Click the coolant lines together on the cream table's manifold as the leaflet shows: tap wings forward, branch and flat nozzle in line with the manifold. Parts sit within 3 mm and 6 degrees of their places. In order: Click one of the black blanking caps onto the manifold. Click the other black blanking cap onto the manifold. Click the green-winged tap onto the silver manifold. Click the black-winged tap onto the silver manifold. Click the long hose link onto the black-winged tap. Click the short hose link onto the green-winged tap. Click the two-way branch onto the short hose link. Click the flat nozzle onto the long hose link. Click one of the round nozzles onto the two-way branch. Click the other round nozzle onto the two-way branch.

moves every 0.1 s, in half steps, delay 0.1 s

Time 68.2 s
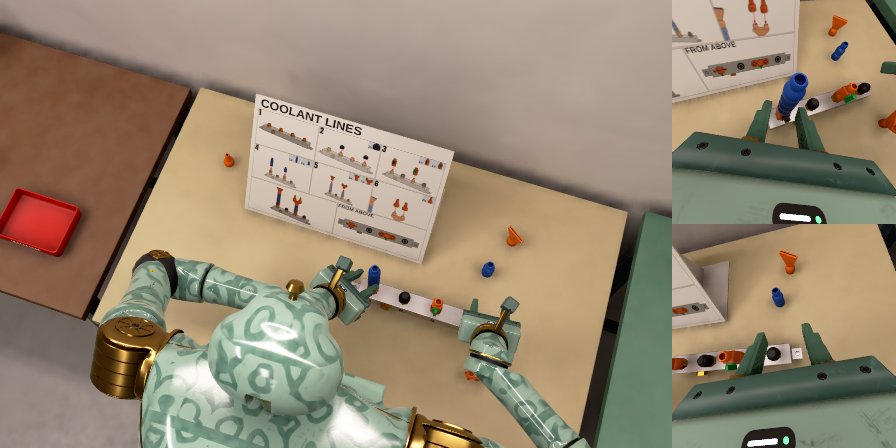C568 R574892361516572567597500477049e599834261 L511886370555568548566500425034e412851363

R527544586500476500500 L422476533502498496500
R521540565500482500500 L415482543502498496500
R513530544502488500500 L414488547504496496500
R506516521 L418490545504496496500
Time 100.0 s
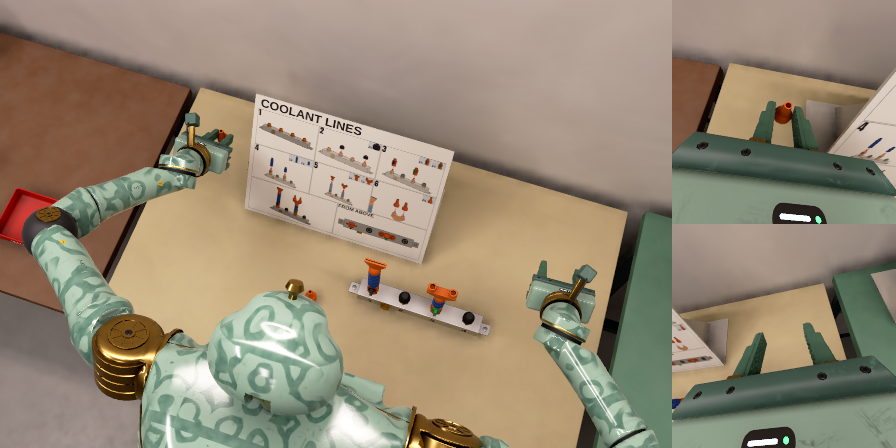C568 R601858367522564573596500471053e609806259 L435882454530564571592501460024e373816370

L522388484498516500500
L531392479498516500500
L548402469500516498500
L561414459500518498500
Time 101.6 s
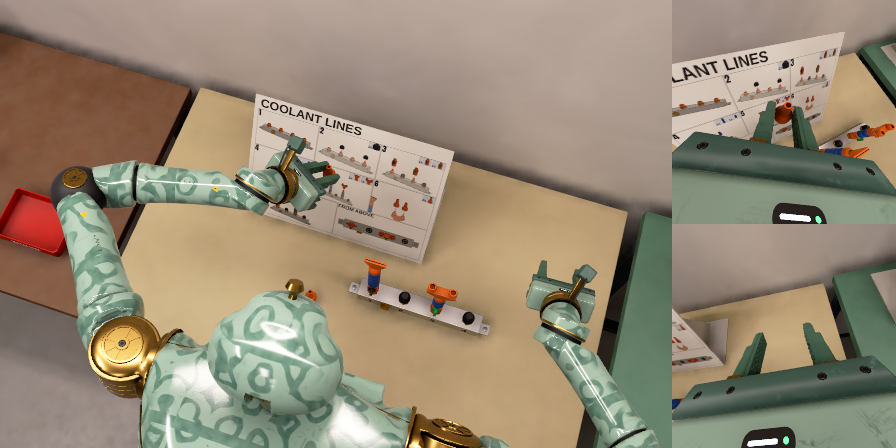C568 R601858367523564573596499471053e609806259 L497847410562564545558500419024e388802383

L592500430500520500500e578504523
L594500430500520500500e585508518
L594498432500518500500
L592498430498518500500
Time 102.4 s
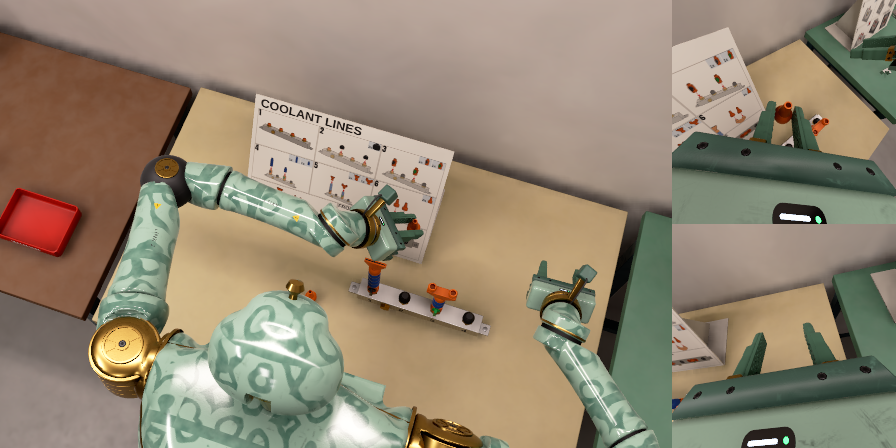C568 R601858367523564573596499471053e609806259 L536847382572565526534500406024e425804388

L588518431500514500500
L584534437500512498500
L568556447500512498500
L551572459500510500500
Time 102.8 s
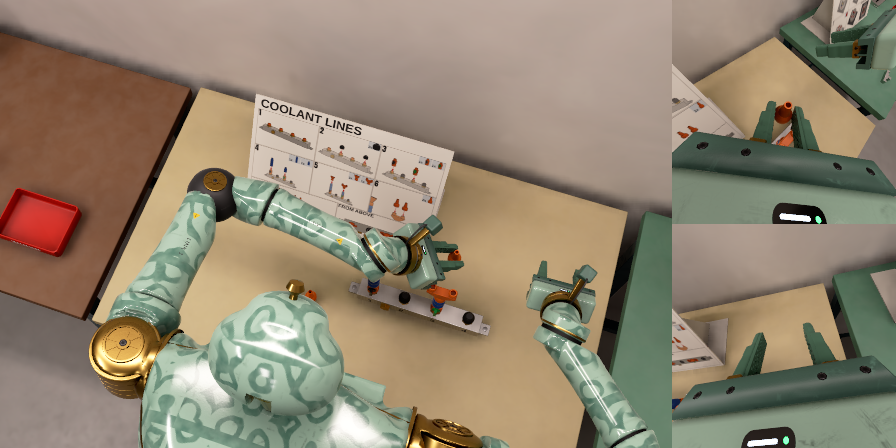C568 R601858367523564573596499471053e609806259 L554853368574565519525500403024e444807384

L527568477500508500500
L509552491
L500530500
hold
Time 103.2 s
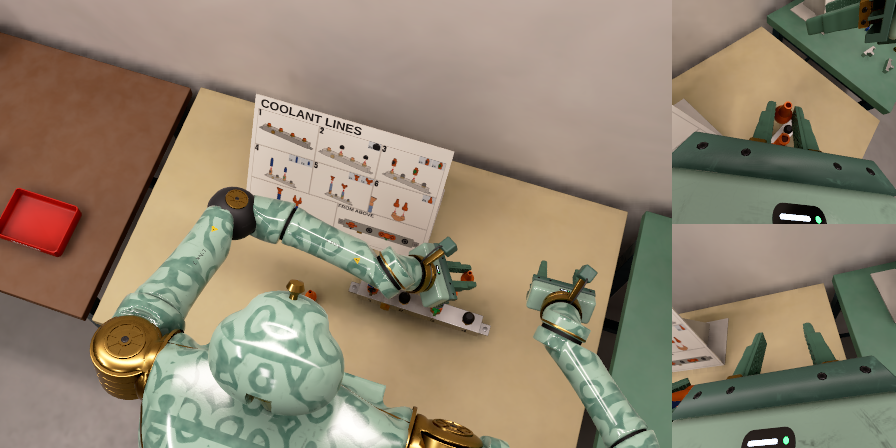C568 R601858367522564573596500471053e609806259 L560865363575565516520500402024e451815379

hold
hold
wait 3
L481504486
L467510474e473524503
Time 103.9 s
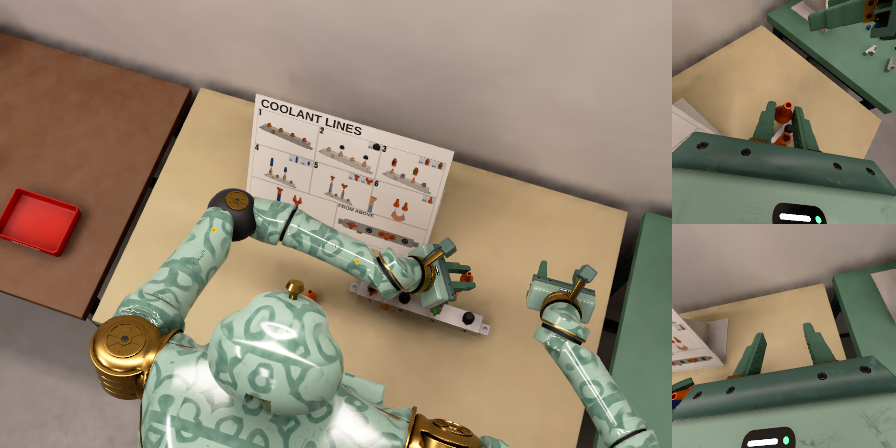C568 R601858367522564573596500471053e609806259 L560866363575565516521500402024e450817379

L466520476
L480526484500502500500
L491528491
L496528498
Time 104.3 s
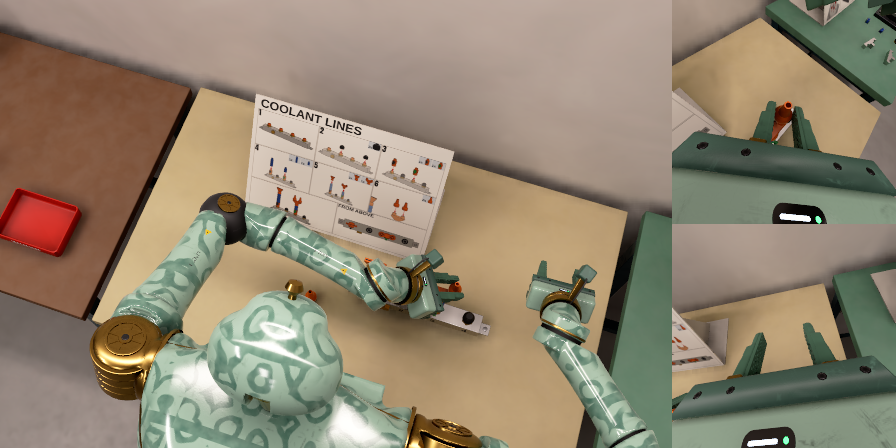C568 R601858367522564573596499471053e609806259 L554870359575564515520500402024e447822378

L498526500
L498522500
L498526500
L498528502
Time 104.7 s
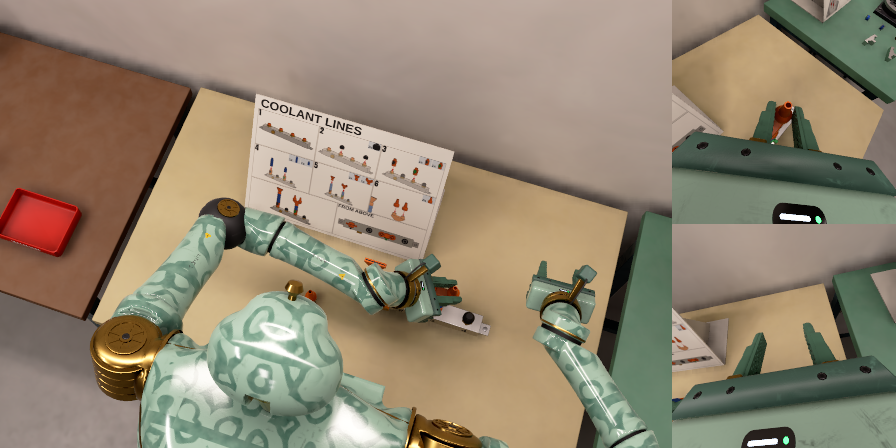C568 R601858367523564573596499471053e609806259 L554873359576563515519500402024e446824377

L498528502
hold
hold
L498516502
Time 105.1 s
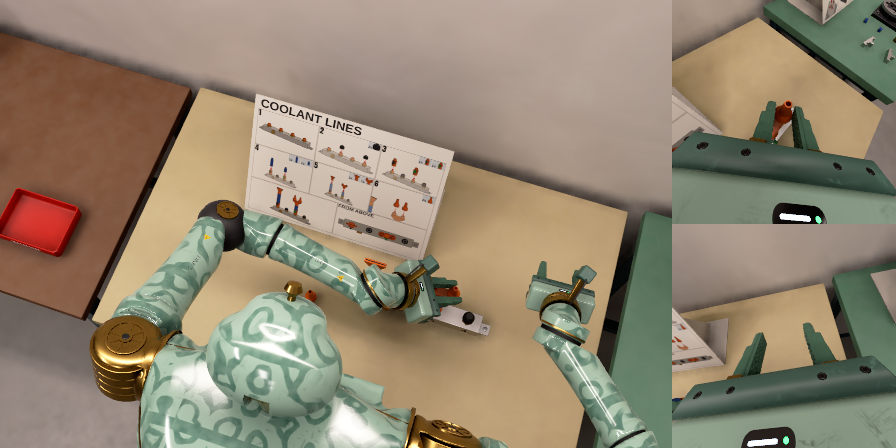C568 R601858367523564573596499471053e609806259 L554873359577562515519500402024e446825377

L498504500
L498496500
L498492500
L500490500
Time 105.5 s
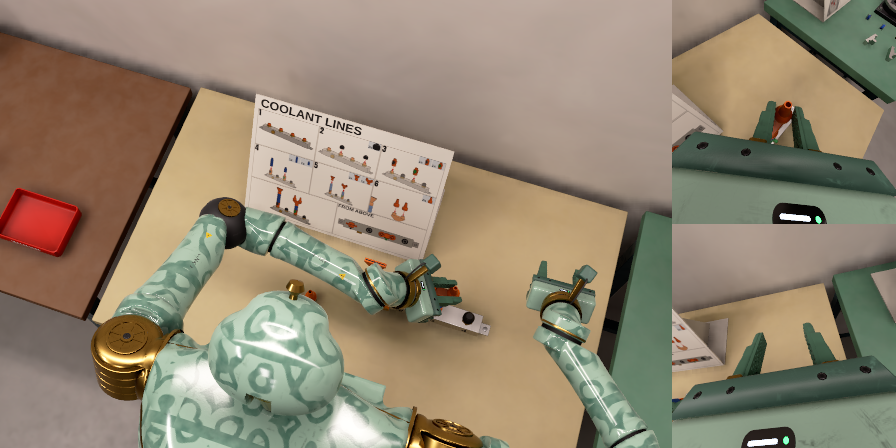C568 R601858367522564573596500471053e609806259 L554873359575564515520500402024e446823378

hold
hold
L498494500502500498510
L498496500
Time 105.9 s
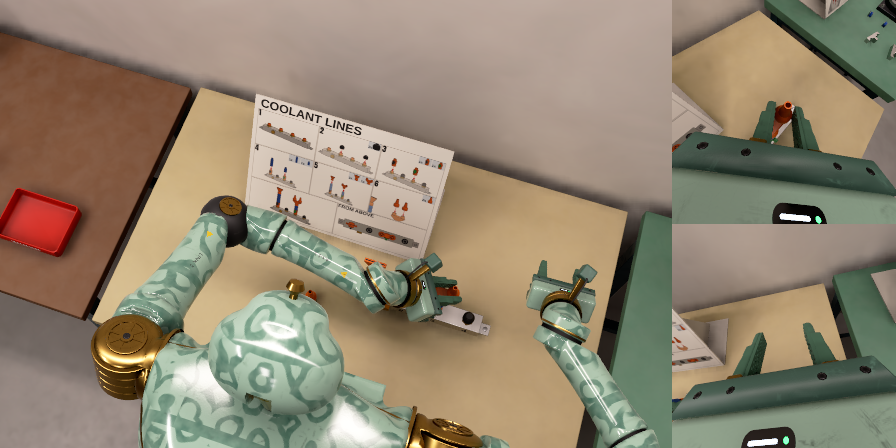C568 R601858367522564573596500471053e609806259 L554873359574565515520500402024e447823378

hold
hold
hold
hold
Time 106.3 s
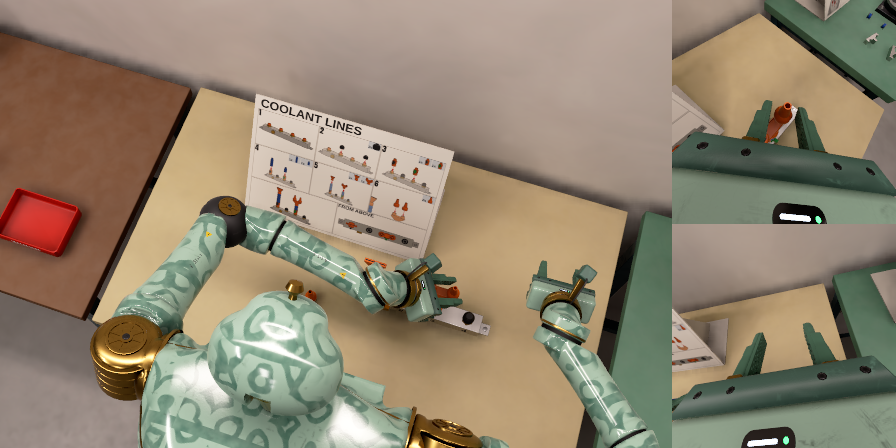C568 R601858367522564573596500471053e609806259 L554872359575564515520500402034e447823378

hold
hold
L482482496
L464460494500498500515
L445440502500496500500
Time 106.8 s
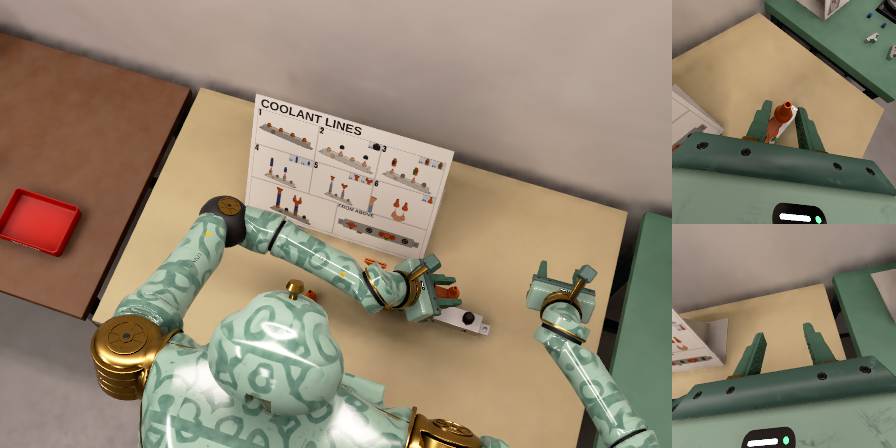C568 R601858367522564573596500471053e609806259 L553871359575565515520500402034e446822379

L436430515500494502500
L428426530500490502500
L427430540498488502500
L417446541498486504500
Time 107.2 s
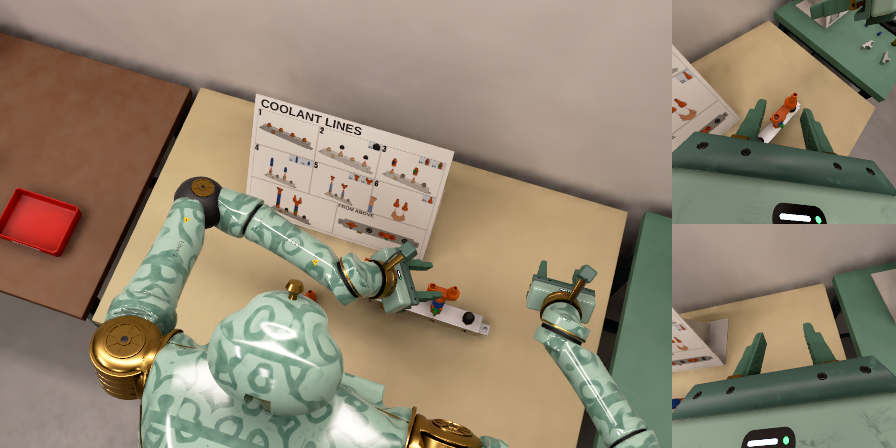C568 R601858367522564573596500471053e609806259 L540858361574565519524500403049e435814385

L407464540500484504500e416474515
L400494533500482504500
L399522525500482504500
L402548515498482504500
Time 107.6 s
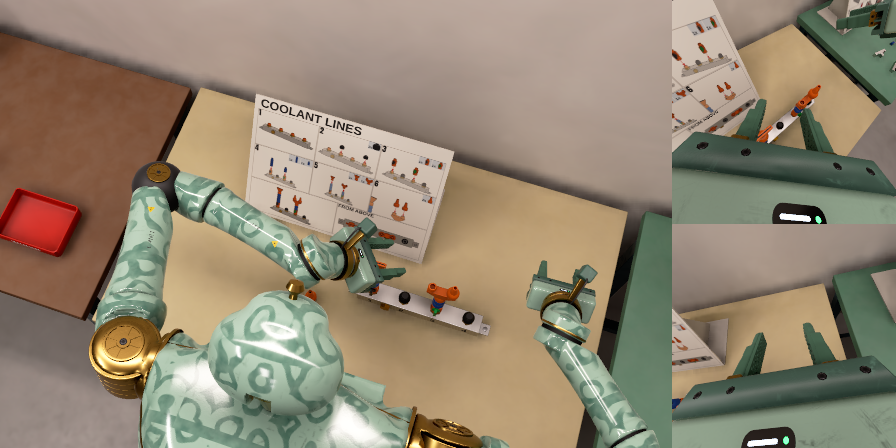C568 R601858367522564573596500471053e609806259 L518851370569567527536500407049e413809387

L409566508498480504500
L417578501499480506500
L424586495499480506500
L430590494500482504500
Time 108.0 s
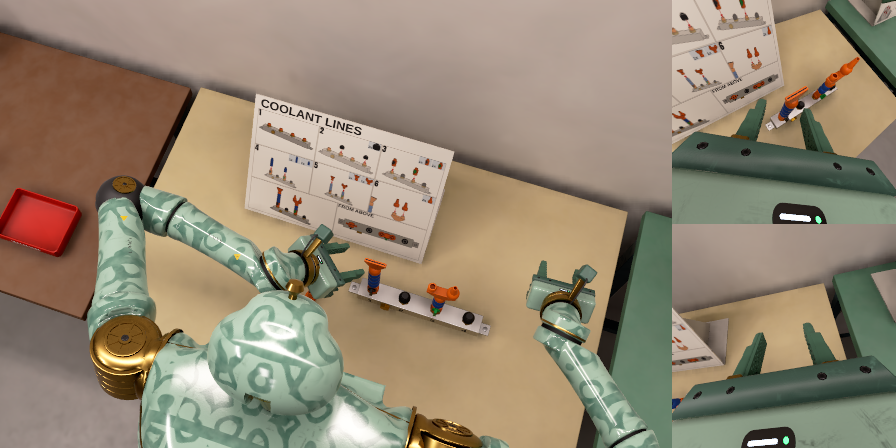C568 R601858367522564573596500471053e609806259 L500865371563569535549500413049e399819382

L435592491498482504500
L439592489498482504500
L443592488500484504500
L445592486500486502500
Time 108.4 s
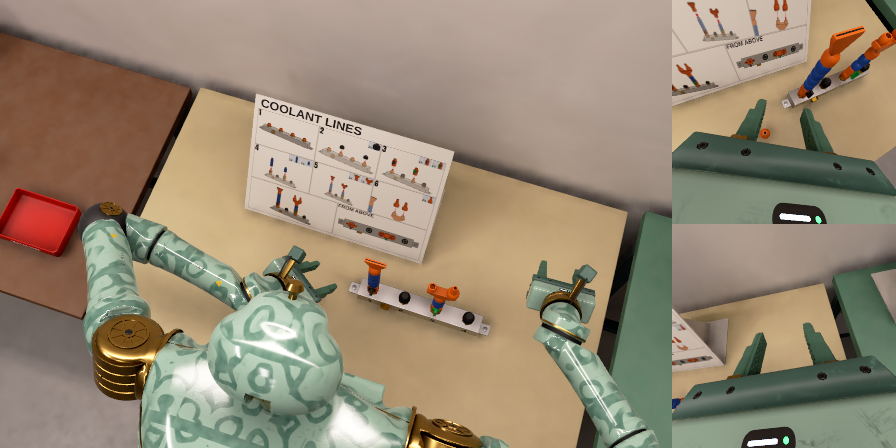C568 R601858367522564573596500471053e609806259 L487884369557571542560500420049e390830374

L451586484500490502500
L461568488498492502500
L475546491
L487524494500498500500
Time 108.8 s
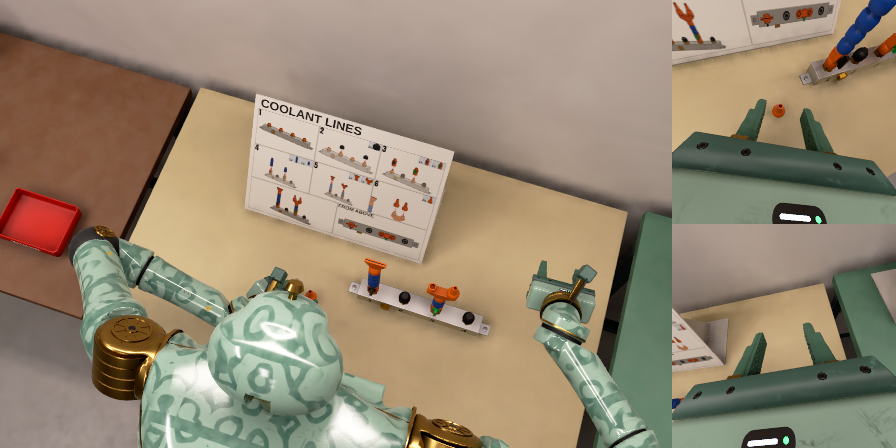C568 R601858367522564573596500471053e609806259 L478900367553572545566500424049e386836367

hold
L500500500
hold
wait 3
L508518505
